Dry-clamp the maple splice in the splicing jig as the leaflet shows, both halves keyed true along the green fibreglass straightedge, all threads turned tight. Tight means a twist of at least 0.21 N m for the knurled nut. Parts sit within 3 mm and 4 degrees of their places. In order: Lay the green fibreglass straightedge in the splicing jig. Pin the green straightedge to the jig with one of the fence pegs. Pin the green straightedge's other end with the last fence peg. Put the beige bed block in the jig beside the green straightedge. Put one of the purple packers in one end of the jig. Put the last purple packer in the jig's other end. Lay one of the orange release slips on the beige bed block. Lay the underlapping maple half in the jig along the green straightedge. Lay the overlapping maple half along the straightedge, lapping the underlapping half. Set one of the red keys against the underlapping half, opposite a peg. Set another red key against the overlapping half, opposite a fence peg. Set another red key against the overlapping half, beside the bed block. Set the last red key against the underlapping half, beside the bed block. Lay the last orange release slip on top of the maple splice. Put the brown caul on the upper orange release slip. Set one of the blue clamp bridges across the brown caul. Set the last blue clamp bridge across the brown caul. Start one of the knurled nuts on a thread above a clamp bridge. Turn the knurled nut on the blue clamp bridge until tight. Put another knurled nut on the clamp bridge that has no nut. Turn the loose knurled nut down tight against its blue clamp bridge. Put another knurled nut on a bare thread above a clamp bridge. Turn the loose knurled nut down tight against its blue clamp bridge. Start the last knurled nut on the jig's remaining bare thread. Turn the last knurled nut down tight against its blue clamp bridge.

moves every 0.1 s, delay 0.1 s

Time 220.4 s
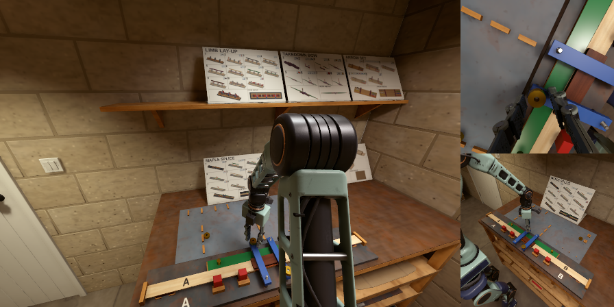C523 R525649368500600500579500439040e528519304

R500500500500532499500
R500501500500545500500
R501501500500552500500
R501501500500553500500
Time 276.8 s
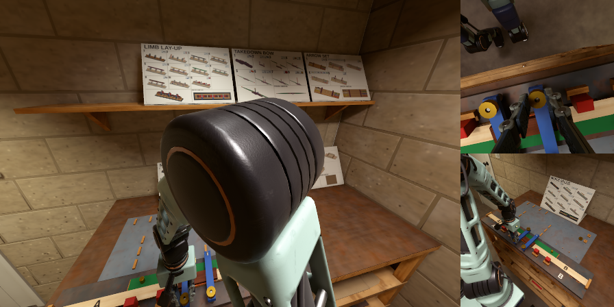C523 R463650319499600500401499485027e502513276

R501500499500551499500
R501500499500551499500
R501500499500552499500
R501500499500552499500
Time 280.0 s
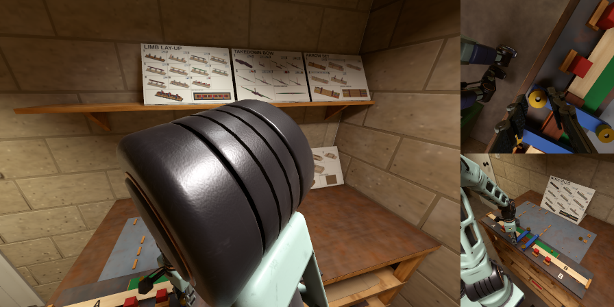C523 R463650319500600500411500545036e498514272

R500500500500449500500
R500500500499449500500
R500500500499448500500
R500500500500449500500
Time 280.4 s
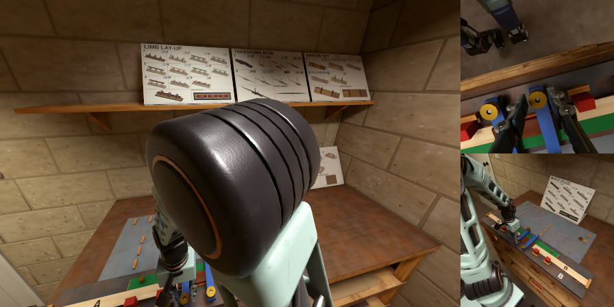C523 R463650319500600500405500469036e501513275

R500500500500449500500
R500500499499449500500
R500500500499448500500
R500500500500449501500
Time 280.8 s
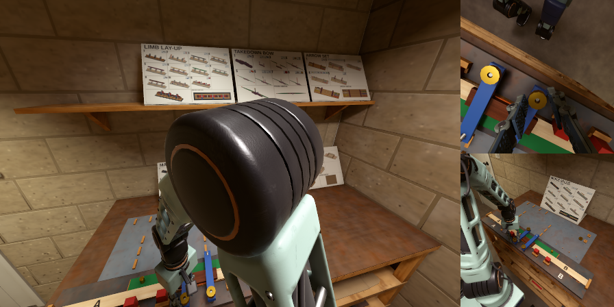C523 R463650318500600500454500411036e502513277

R500500500500448501500e502499501
R500500500500449500500
R499500500500448500500
R500500500500448500500
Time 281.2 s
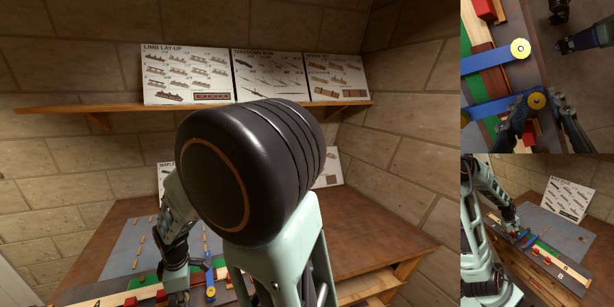C523 R463650318500600500530500405036e504513278

R500500500500453500500
R500500500500470500500
hold
hold
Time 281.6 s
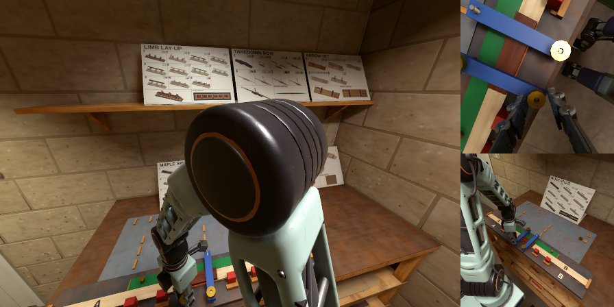C523 R463650319500600500581500442036e505513280

hold
R500500500500508500480
R500500500500518500500
R500500500500532500500
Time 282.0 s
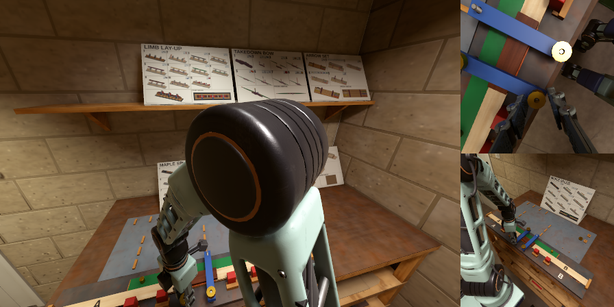C523 R463650319500600500579500439036e505513280

R501500499500545500500
R501500499500551500500
R501500500500552499500
R501500499500553499500
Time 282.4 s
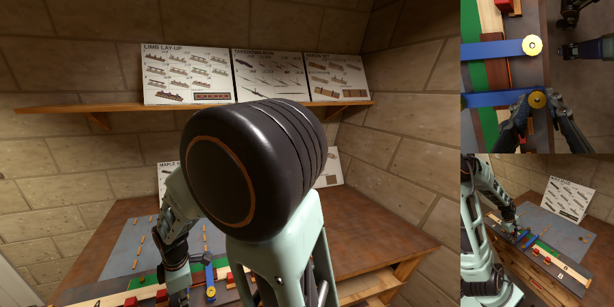C523 R463650319500600500530500405029e504513278

R501500499500553500500
R501500499500551500500e494501494
R501500499500552500500
R501500499500552499500
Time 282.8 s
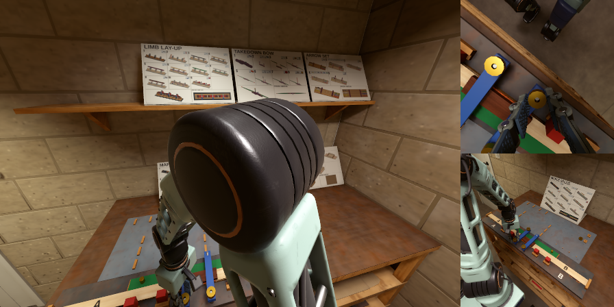C523 R463650319500600500453500412029e502513276

R501500499500553499500
R501500499500552500500
R501500499500552499500
R501500499500552499500
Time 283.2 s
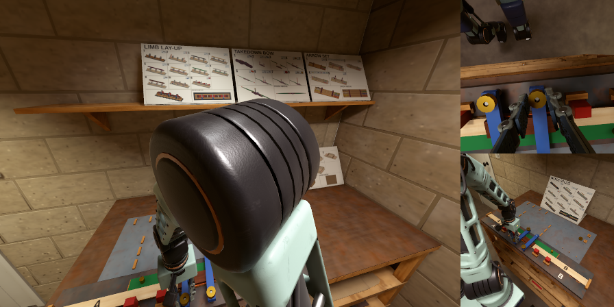C523 R463650319499600500404499472029e500513275

R501500499500553499500
R501500499500552499500
R501500499500552499500e492502491
R501500499500552499500
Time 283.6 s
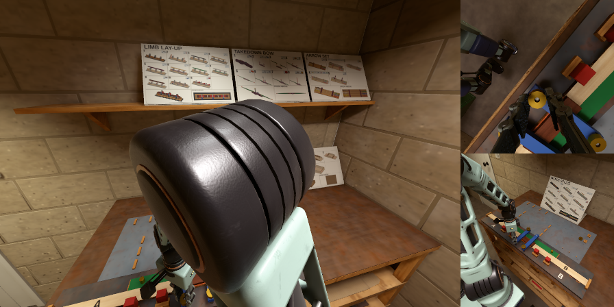C523 R463650319499600500412499548029e499513273

R501500499500553499500
R501500499500552499500
R501500500500552499500
R501500500500552499500
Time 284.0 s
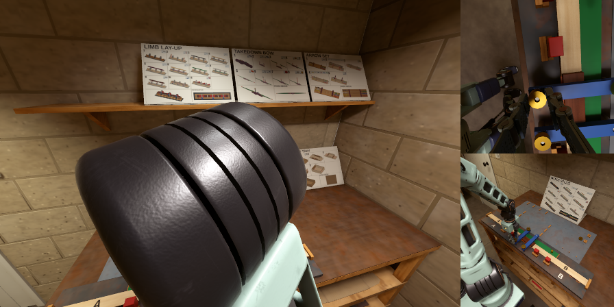C523 R463650319499600500473500596029e495514269

R501500500500552499500e487504488
R501500500500553499500
R501500500500552499500
R501500500500552499500e477511479
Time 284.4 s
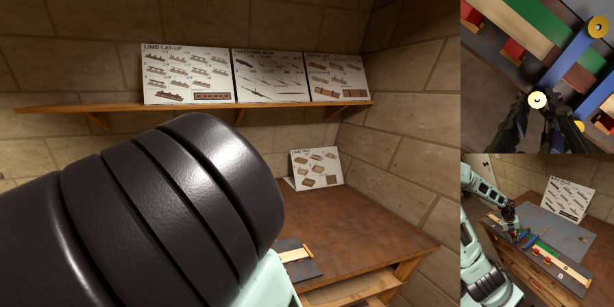C523 R463650319500600500549500587029e491516265

R501500500500551499500e464519467
R501500500500540499500e463523467
R501500500500529499500e468522473
R502500500500523499500e466527472
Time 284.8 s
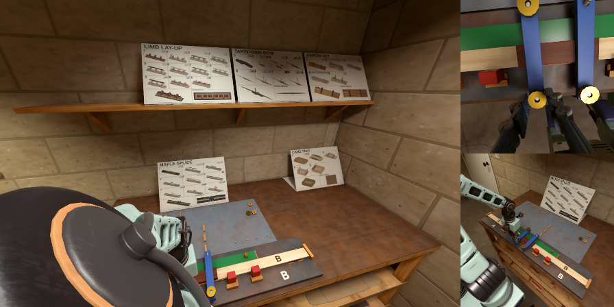C523 R463650319499600500594501534029e479522254

R502500500500521499500e456542465
R501499500501518499500e454552464
R501499500501510499500e471536478
hold
